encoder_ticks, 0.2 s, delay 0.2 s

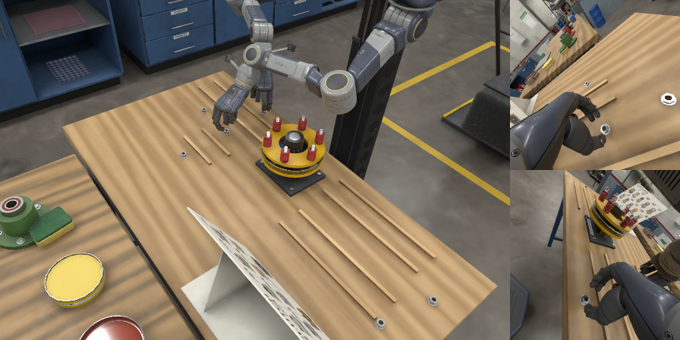R joints 62 59 -111 121 47 -53 10, 350 -67 40, 0 1 -100, 55 84 1, 32, tips 15 24 124, 23 70 125, 7 70 125, -10 40 66, -21 39 60. L joints 4 67 -90 79 30 -82 87, 526 -50 41, 0 0 -100, -99 -11 0, 32, tips 15 -24 125, 23 -70 125, 7 -70 126, -10 -40 66, -21 -39 60. Torso joints 622. Base. Camera 1129 872 896, -45 -56 -70, -80 59 4
2754,2720,784,3427,2583,1443,2165,32,15,24,124,23,70,125,7,70,125,-10,40,66,-21,39,60,2091,2811,1019,2945,2391,1118,3036,32,15,-24,125,23,-70,125,7,-70,126,-10,-40,66,-21,-39,60,622,0,0,2048

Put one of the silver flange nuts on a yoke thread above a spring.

2759,2696,742,3396,2542,1470,2161,32,15,23,124,23,70,125,6,70,125,-10,40,66,-21,39,60,2086,2790,994,2921,2374,1149,3054,31,15,-23,124,23,-70,125,7,-70,126,-10,-40,66,-21,-39,60,621,0,0,2048
